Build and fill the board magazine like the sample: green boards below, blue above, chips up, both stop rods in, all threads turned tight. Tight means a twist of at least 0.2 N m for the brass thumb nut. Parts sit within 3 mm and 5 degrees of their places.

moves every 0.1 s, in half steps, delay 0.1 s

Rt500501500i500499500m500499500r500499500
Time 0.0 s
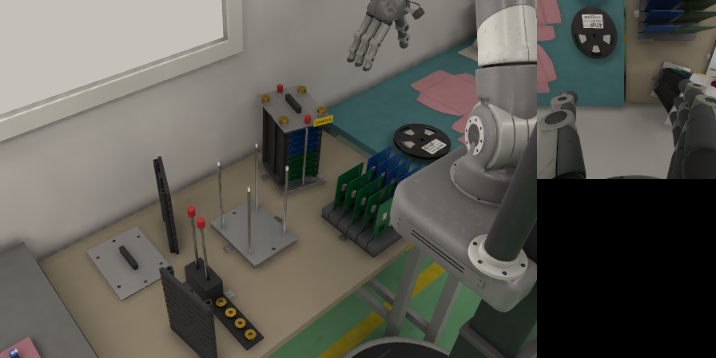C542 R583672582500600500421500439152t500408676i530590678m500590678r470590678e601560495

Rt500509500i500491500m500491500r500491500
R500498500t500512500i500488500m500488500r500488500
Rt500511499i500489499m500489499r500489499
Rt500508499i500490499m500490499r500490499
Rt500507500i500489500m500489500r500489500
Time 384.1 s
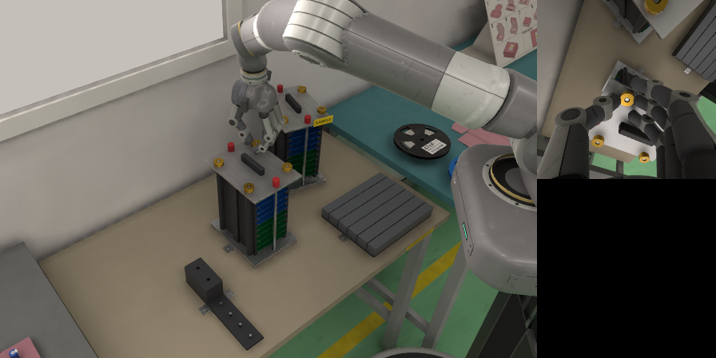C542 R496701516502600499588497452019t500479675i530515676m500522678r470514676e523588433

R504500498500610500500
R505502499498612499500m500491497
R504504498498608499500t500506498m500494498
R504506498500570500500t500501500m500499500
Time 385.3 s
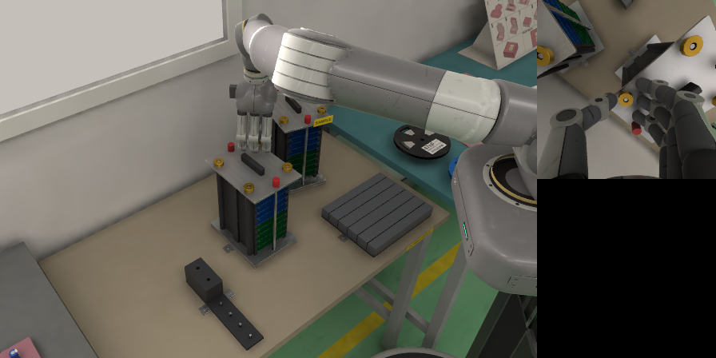C542 R496702516499600497491497400031t500472675i530523677m500527678r470523677e519600427

hold
Rt500501500
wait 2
R500496500500454500500e503488506
R500494500500408500500
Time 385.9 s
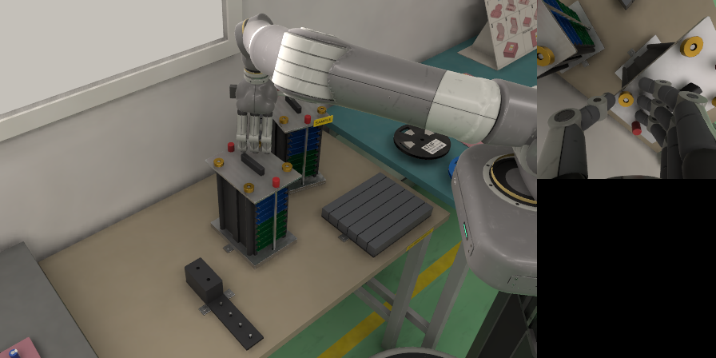C542 R496702516500600497496497400034t500470676i530527678m500527678r470527678e519600427

R499496502500394500500
R498498499500394500500
R498498499500394500500
R498498499500394500500
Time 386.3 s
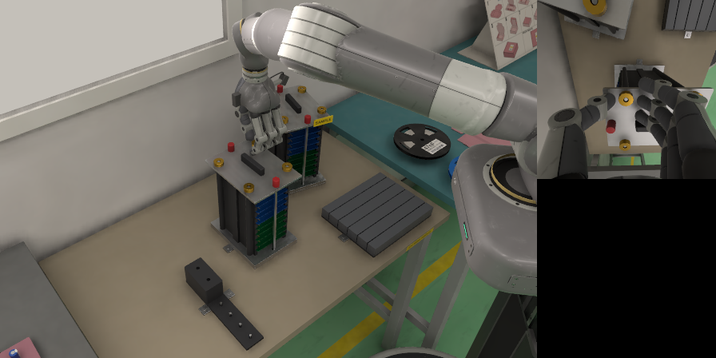C542 R496701516502600498570497428034t500470676i530527678m500527678r470527678e521592431

R500500500500394500500
R500500500500394500500
R500500500500394500500
R500498500500394500500
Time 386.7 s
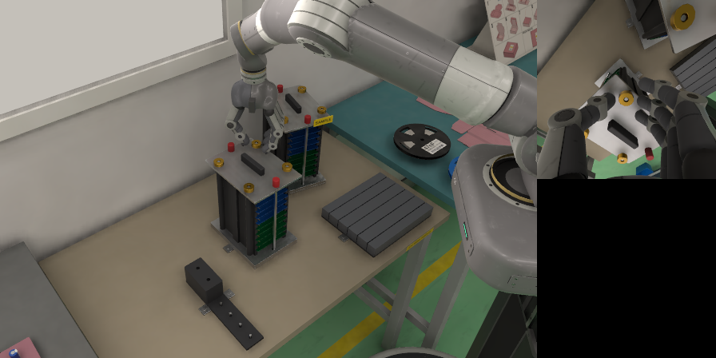C542 R496701516503600500600497502034t500470676i530527678m500527678r470527678e525584435

R500498500500394500500
R501500498499394502500
R501500498499396502500
R502500501500396500500
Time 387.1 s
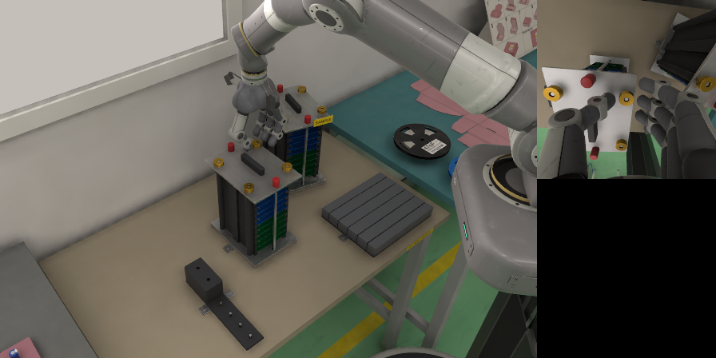C542 R496701516502600502567497574034t500470676i530527678m500527678r470527678e530576441

R500498500500394500500
R500498500500394500500
R502500501500394500500
R502500501500394500500e527482532
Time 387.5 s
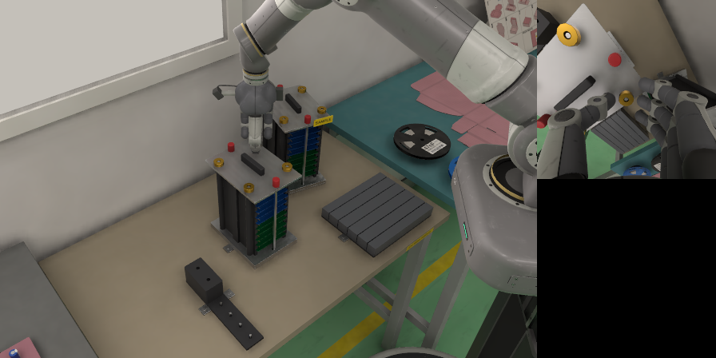C542 R496701516500600503491497600034t500470676i530527678m500527678r470527678e537570448

R500500500499394502500
R501500498499394502500
R502500501500396500500
R500498500500396500500
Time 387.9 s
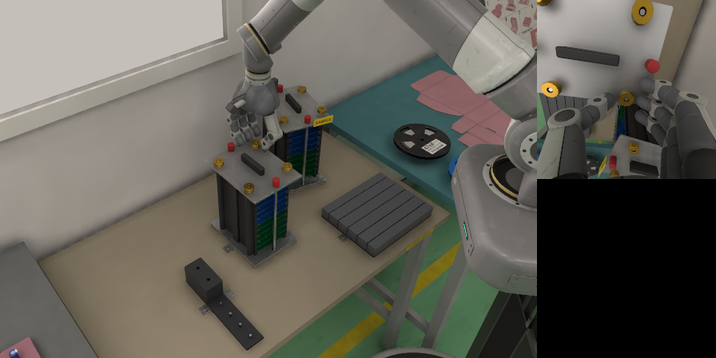C542 R496701516497600502421497562034t500470676i530527678m500527678r470527678e544566457

R498500499500394500500
R500500500500394500500
R502500501500394500500
R499500502499402502500
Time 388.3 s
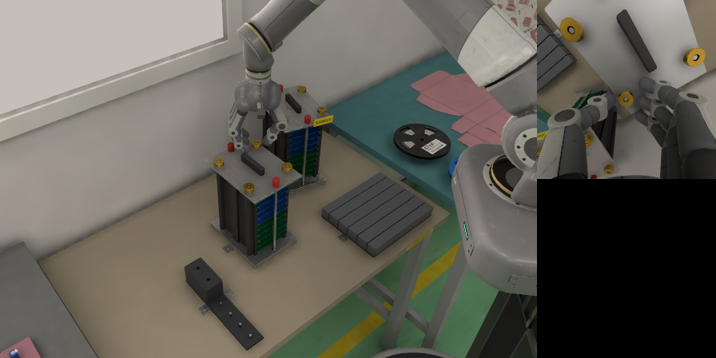C542 R496701516497600500401497485034t500470676i530527678m500527678r470527678e551565465

R496500507497440505500
R495502513496480507500t500503500i500497500m500497500r500497500
R494502515t500502500i500499500m500499500r500499500
R493500512t500505499i500498500m500498500r500498500
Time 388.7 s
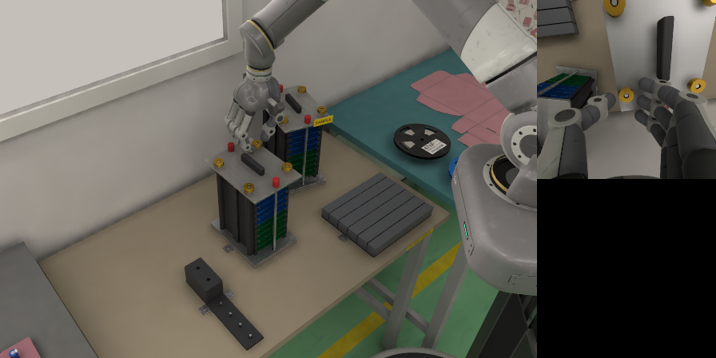C542 R495701518494600496414493449031t500471676i530526678m500526678r470526678e556567472

Rt500501500i500501500m500501500r500501500
R499500502t500504499i500498500m500498500r500498500
Rt500501500
Rt500502500i500499500m500499500r500499500
